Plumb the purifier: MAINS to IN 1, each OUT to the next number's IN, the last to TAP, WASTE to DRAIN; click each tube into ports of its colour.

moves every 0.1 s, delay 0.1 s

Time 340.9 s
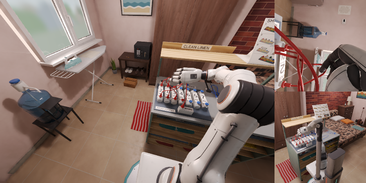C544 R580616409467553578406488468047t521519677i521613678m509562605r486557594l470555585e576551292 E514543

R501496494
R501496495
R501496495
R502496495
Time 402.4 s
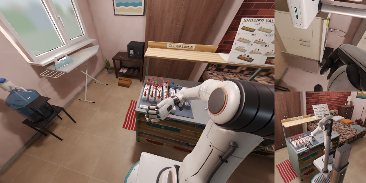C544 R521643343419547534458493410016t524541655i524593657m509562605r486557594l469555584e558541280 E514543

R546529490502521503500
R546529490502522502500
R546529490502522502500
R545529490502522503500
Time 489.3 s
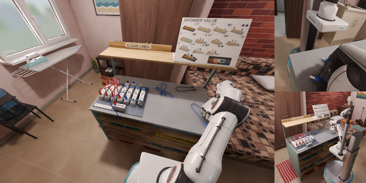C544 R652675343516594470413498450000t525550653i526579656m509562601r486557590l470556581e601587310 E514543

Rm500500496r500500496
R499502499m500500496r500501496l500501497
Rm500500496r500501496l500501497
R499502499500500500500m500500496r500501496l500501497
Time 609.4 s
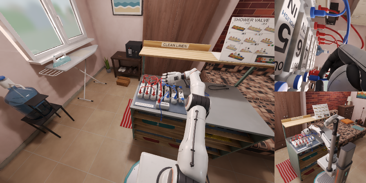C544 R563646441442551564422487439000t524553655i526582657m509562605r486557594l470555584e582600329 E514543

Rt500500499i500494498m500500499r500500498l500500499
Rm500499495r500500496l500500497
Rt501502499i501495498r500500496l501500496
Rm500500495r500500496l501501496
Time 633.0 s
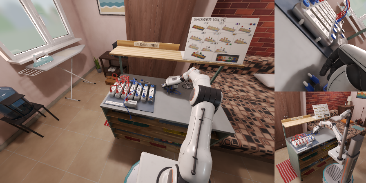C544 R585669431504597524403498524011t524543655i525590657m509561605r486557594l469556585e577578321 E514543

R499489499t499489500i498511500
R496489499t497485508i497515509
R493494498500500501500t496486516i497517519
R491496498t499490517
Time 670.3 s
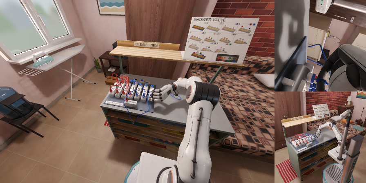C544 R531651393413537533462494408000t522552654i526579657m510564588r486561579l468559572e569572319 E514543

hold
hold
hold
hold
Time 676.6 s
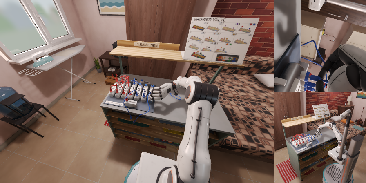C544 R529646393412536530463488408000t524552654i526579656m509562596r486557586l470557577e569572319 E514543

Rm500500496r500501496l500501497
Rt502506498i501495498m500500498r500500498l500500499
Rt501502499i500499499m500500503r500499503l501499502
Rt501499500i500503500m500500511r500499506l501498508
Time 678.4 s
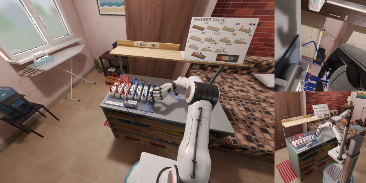C544 R530646393412536530463488408000t524549655i526580657m509562605r486557594l470556585e569572319 E514543

Rt501503499i500498499m500500499r500500499l500500499
Ri500498498m500500495r500500496l501500496
hold
Rt500503499i500497499m500500495r500500496l501501496
Rm500500496r499500496l500501496
Rt500503499m500500496r499500496
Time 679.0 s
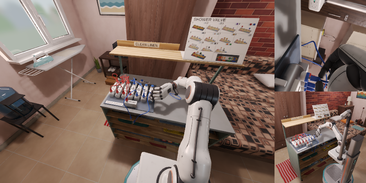C544 R530646393412536530463488408000t524550654i526579656m509562599r486557589l470556580e569572319 E514543

Rt500504499m500500496r500501496l500501497
R500501500t501508497i501493497m500501497
R500503500t502514494i503487493r500502498l500501498
R500506500t503519490i504481488m500501498r499502498l500501498
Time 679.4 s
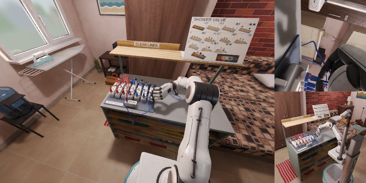C544 R530647393412536530463488408000t524552654i526579657m510563594r486558584l470557576e569572319 E514543

R501510500t504522488i505478486m500501497r499501497l500501497
R501513499t505525486i505475484m500501496r500501497
R500515499t506527484i506473483r500501497l500501498
R500514498t507529483i506472482r500502498
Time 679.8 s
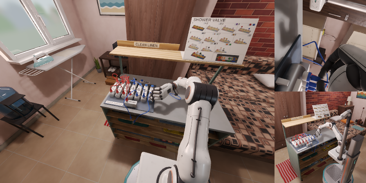C544 R530648394412536531463488408000t521554654i526578655m510564591r486559581l469559573e569573321 E514543

R500515498m500500499
R499516498
Rt508529482
hold
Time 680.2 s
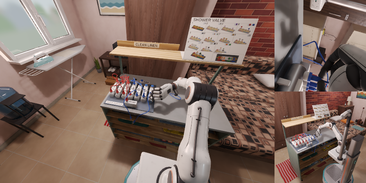C544 R530648394412536531462488408000t520554654i526578655m510564589r486561580l469559573e570574321 E514543

hold
R499510498
R499504498
R499500498
R499497498
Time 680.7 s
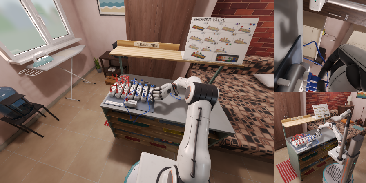C544 R530648394412537531463488408000t521554654i526578656m510564589r486561580l469559573e569573320 E514543

R499497498
R499497499t507531481i506471481
hold
hold
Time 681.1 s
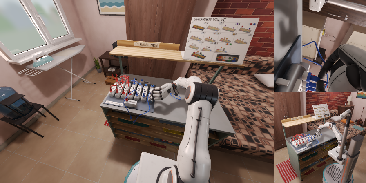C544 R530647393412536530463488408000t522553655i527577656m510564589r486561580l469559573e569573319 E514543

hold
Rt505523486i504480486m500499503r500499502l501499502
Rt503505495i500498496m499498510r500499505l502497507
Rt502490501i498514500m499499510r500499508l501498507
Rt501486502i497517501m500499507r500498506l500499504
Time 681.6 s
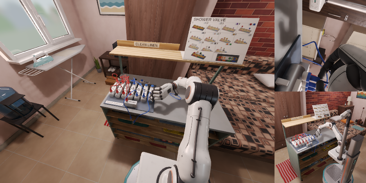C544 R530647393412536530463488408000t523553655i527577656m509563593r486560582l469558575e569573320 E514543

Rt500485503i497517502m500500503r500499503l500499502
Rt500494499i499506500m500500503r500500503l500500502
Rm500500505r500500503
Ri500498500m500500505l501500502
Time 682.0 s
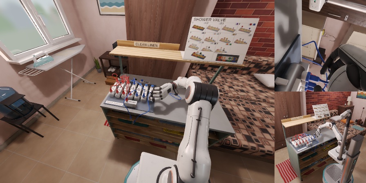C544 R530647393412536530463488408018t524539655i524595656m509562602r486559589l469557581e569573320 E514543

Rt500501500r500500503l501500502
R501499498r500499502
R505498497r500499502l500499502
R509496496
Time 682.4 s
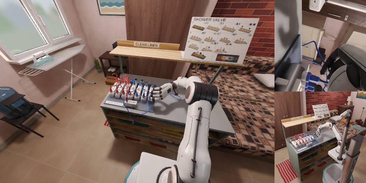C544 R530647393412536530463488408016t524540655i524593656m509562606r486558593l470557583e570572319 E514543

R515493494
R520491492r500500501
R523490491
R523490491
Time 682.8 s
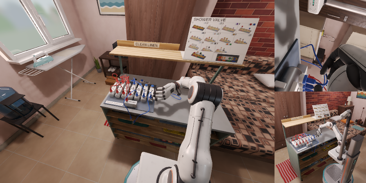C544 R537644391412536531463488408016t524540655i524593656m509562606r486557594l469555584e573571317 E514543

R522490492
R522490492
R521490491
R520491491500500500500
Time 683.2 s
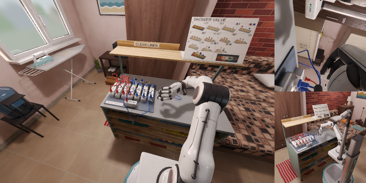C544 R546641388412536531463488408016t524540655i524593656m509562606r486557594l469555584e576570315 E514543

R513494494
hold
hold
hold
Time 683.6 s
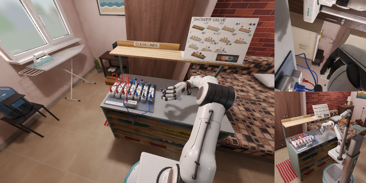C544 R552638386412536531463488408016t524540655i524593656m509562606r486557594l469555584e578569314 E514543

R501499488500501501500
R503499475500503502500
R504499462500505503500
R505500453500507504500
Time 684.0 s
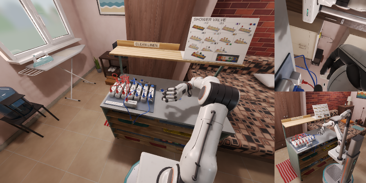C544 R552638381412535533461487409016t524540655i524593656m509562606r486557594l469555584e578566310 E514543

R508500447500510505500
R512500444500512506500
R516500443500512506500
R520500443500513507500
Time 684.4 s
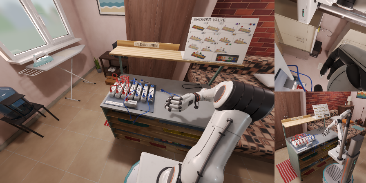C544 R556638360416529547448485416016t524540655i524593656m509562606r486557594l469555584e579554295 E514543

R524504446499514508500
R525510451499514508500
R525523459500514508500
R522537469500515508500
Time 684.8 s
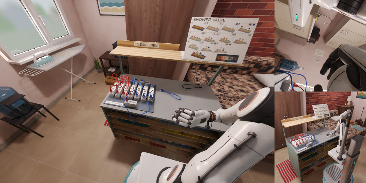C544 R566639339426520565432478430016t524540655i524593656m509562606r486557594l469555584e584549281 E514543

R518548481499515508500
R514553490499515508500
R511555496499515507500
R509557499499516506500
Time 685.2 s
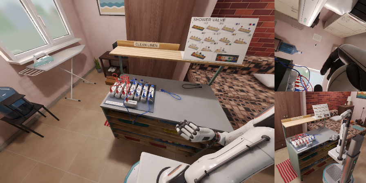C544 R575657331441510580422469446016t524540655i524593656m509562606r486557594l469555584e603561280 E514543

R508556501499515505500
R508555503499514505500
R508556504498513504500
R507555504498512504500
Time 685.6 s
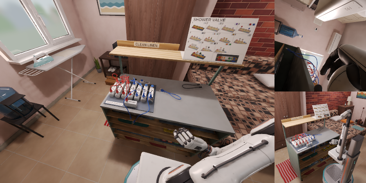C544 R580684332461503592416459465016t524540655i524593656m509562606r486557594l469555584e624592281 E514543

R506551503498510503500
R505543503498508502500
R504525502
hold
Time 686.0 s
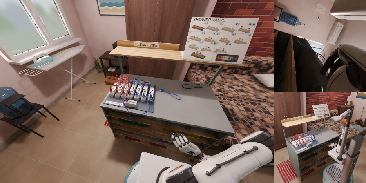C544 R583703334472501596414455475016t524540655i524593656m509562606r486557594l469555584e630609280 E514543

R500500500
hold
hold
hold
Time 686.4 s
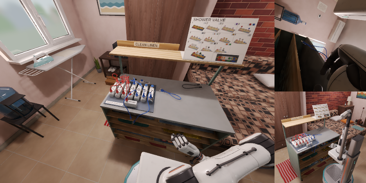C544 R583705334473503596414455477016t524540655i524593656m509562606r486557594l469555584e630610280 E514543

hold
R499500500
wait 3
B499503500
B498513500
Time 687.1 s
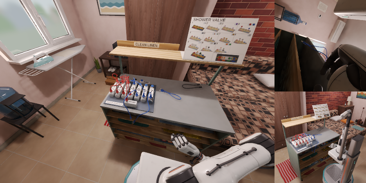C544 R583706334473503596414455477016t524540655i524593656m509562606r486557594l469555584e630610280 E514543

B496527500
B494540500
B492550500
B490557500
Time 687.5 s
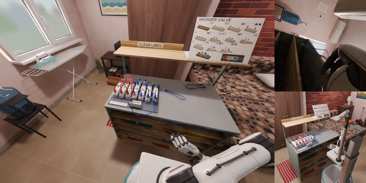C544 R583706334473503596414455477016t524540655i524593656m509562606r486557594l469555584e629610280 E513543

B490560500
B490558500
B491554499
B492546499
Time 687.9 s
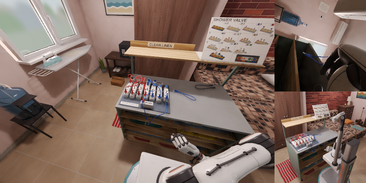C544 R584705334473503596414455477016t524540655i524593656m509562606r486557594l469555584e633610280 E514543

B494535500
B497522500
hold
hold
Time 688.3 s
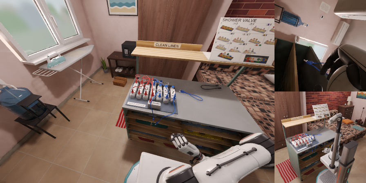C544 R584705334473503596414455478016t524540655i524593656m509562606r486557594l469555584e631610280 E514543

hold
hold
hold
R491497502t500503500i500497500
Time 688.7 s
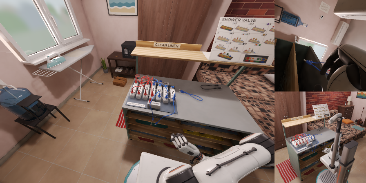C544 R583706334473503596414455477016t524540655i524593656m509562606r486557594l469555584e630610280 E514543

R481494506499498499500t500501499i500498499m500500499r500500499l501500500
R472491509497497498500t500505498i501495498m500500497r500500497l501500498
R465488511496495498500t500499500i500499500m499500500r499500500l501500500
R459486513496494498500t500503499i500497499m500500499r500500499l500500499
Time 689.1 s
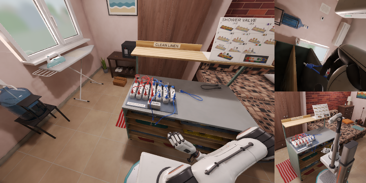C544 R572702338469507595414456476011t524543654i525590655m509562603r486557592l470555583e626604287 E514543

R457486514496493497500t500499501i500500501m500500502r500500502l500500502
R460488514496493497500t500502500i500498500m500500501r500500501l500500501
R468491514497495498500t501505499i501494499m500500497r500501497l500501497
R478495515498496499500t500500501i500500501m500501501r499500500l501500500
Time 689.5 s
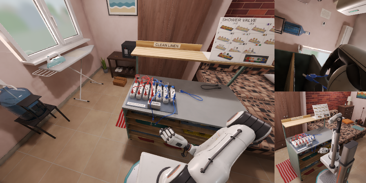C544 R556698344462514591414458471008t525545654i525588656m509561604r486557593l469556584e615595300 E514543

R486499517r500500501
R491501515i499503501l500500502
R494501512t500499500m500500501l500500501
R497501506500500500500
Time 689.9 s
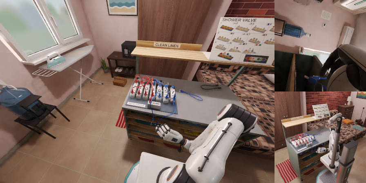C544 R551698350460515590415458470011t524544655i525590657m509562605r486557594l469556584e610594307 E514543

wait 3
R500499500
hold
hold
R501499499
hold
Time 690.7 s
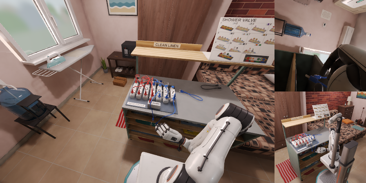C544 R551698351460516590415458470010t525544655i525590657m509562605r486557594l470555585e610594307 E514543

hold
hold
R497501501503501503500
R495503501506502506500
